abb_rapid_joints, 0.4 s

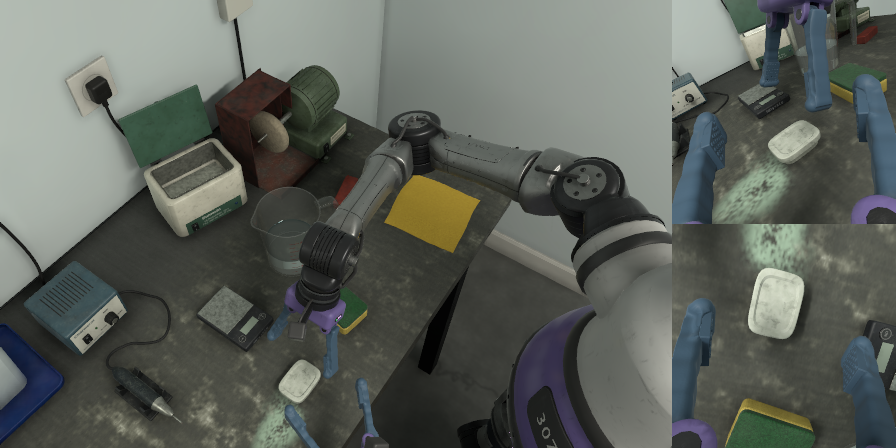R joints 58 54 -60 114 -109 78 9, 491 -213 88, 27 27 -92, 71 -71 0, 100. L joints 67 26 -98 98 -117 -13 0, 466 -111 116, 22 -97 -2, -97 -22 -6, 100. Torso joints 311. Camera 504 205 970, -10 -60 -79, -99 17 0
T_ROB_R: MoveAbsJ [58.4,53.6,-59.9,114.2,-108.6,78.3,9.3], vmax, fine, tool0;
T_ROB_R: g_MoveTo 100.0;
T_ROB_L: MoveAbsJ [67.0,26.2,-98.0,98.3,-116.7,-12.9,-0.4], vmax, fine, tool0;
T_ROB_L: g_MoveTo 100.0;
Set_torso [311.3];

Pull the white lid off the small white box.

T_ROB_R: MoveAbsJ [57.3,53.0,-60.8,113.3,-110.5,77.0,9.1], vmax, fine, tool0;
T_ROB_L: MoveAbsJ [69.1,25.0,-102.0,95.7,-117.2,-16.8,4.4], vmax, fine, tool0;
